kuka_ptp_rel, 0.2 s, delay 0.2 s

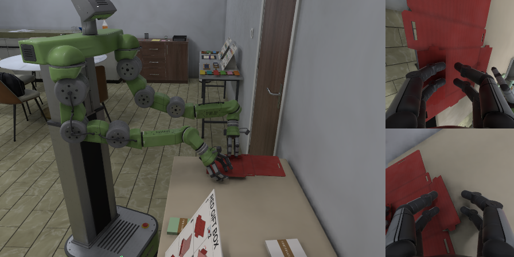R joints -33 -6 70 27 -5 -58 155, 636 82 33, 69 14 -71, -6 -97 -24, 44, tips 18 -30 147, 18 30 147, -18 30 146, -18 -30 147. L joints 23 24 34 37 75 -118 130, 623 266 28, 19 -54 -82, 26 -78 58, 15, tips 18 16 147, 18 -16 146, -18 -16 146, -18 16 146. Torso joints 627. Base. Camera 892 -1009 773, -33 85 -42, 93 37 1

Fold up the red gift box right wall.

R: PTP_REL {A1 -1.34, A2 0.63, A3 0.36, A4 -0.16, A5 -0.32, A6 -1.52, A7 1.68}
R: GRIP(44.8)
L: GRIP(36.2)
